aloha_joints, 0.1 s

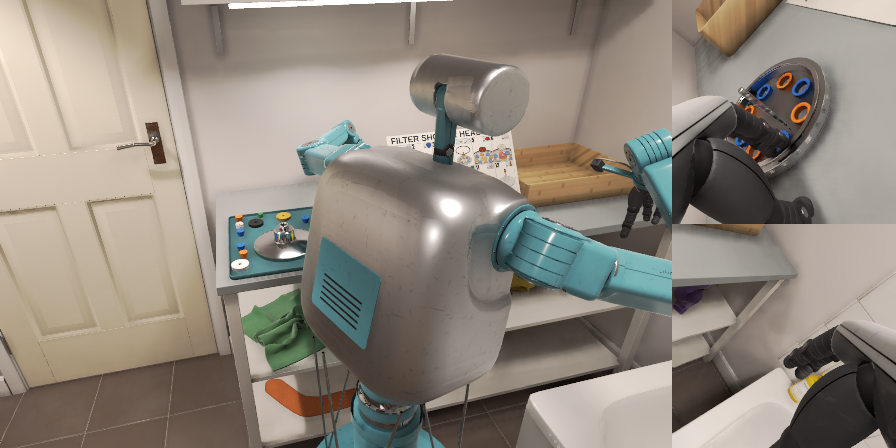R joints 77 40 -36 123 53 -113 52, 524 -216 989, 0 0 -100, 100 0 0, 96, tips 15 -12 123, 21 106 124, 4 106 125. L joints 36 76 -12 55 105 -70 -60, 478 638 826, 1 0 -100, -91 41 -1, 55, tips 16 -29 123, 23 -98 127, 6 -100 125. Torso joints 191. Base. Camera -501 -543 1465, 50 73 -47, 82 -58 -3
[0.631, 1.320, -0.216, 0.968, 1.829, -1.229, -1.049, 0.58, 0.016, -0.029, 0.123, 0.023, -0.098, 0.127, 0.006, -0.100, 0.125, 1.347, 0.706, -0.620, 2.140, 0.917, -1.969, 0.901, 1.00, 0.015, -0.012, 0.123, 0.021, 0.106, 0.124, 0.004, 0.106, 0.125, 0.191, 0.000, 0.000, 0.000]

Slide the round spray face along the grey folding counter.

[0.631, 1.320, -0.218, 0.967, 1.827, -1.230, -1.049, 0.48, 0.016, -0.034, 0.121, 0.023, -0.095, 0.128, 0.007, -0.096, 0.126, 1.347, 0.705, -0.620, 2.140, 0.917, -1.970, 0.901, 1.00, 0.015, -0.012, 0.123, 0.021, 0.106, 0.124, 0.004, 0.106, 0.125, 0.191, 0.000, 0.000, 0.000]
